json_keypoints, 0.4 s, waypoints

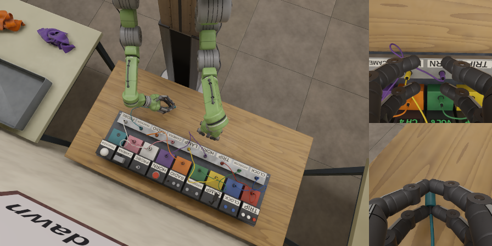R 321 106 70, -36 67 -65, 89 47 0, 0, tips 18 -5 145, 18 4 145, -18 9 147, -18 -9 146. L 415 362 213, 0 0 -100, 1 100 0, 24, tips 18 20 147, 18 -20 147, -18 -20 147, -18 20 147. Base. Camera 656 338 1237, -23 -10 -97, -40 92 0
{"right": {"points": [363.8, 25.5, 147.9, 312.2, 101.7, 70.3, 329.9, 111.0, 70.2], "thumb": [18.4, -5.5, 144.9], "index": [18.4, 3.9, 145.0], "middle": [-18.4, 8.6, 146.6], "ring": [-18.4, -9.3, 146.3]}, "left": {"points": [414.9, 362.2, 333.1, 415.1, 384.1, 213.1, 414.7, 340.3, 213.1], "thumb": [18.2, 19.7, 146.7], "index": [18.4, -20.1, 146.6], "middle": [-18.4, -20.0, 146.7], "ring": [-18.4, 20.3, 146.6]}, "base": [0.0, 0.0, 0.000]}

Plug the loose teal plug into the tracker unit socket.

{"right": {"points": [357.9, 38.6, 180.1, 311.2, 104.3, 90.7, 328.8, 113.8, 90.7], "thumb": [18.4, 18.7, 129.5], "index": [18.4, -30.3, 119.5], "middle": [-18.4, -30.0, 119.7], "ring": [-18.4, 28.7, 120.3]}, "left": {"points": [415.4, 362.2, 332.9, 415.5, 384.4, 212.9, 415.0, 340.1, 212.9], "thumb": [18.1, 19.9, 146.6], "index": [18.4, -19.6, 146.5], "middle": [-18.4, -20.1, 146.6], "ring": [-18.4, 20.9, 146.6]}}
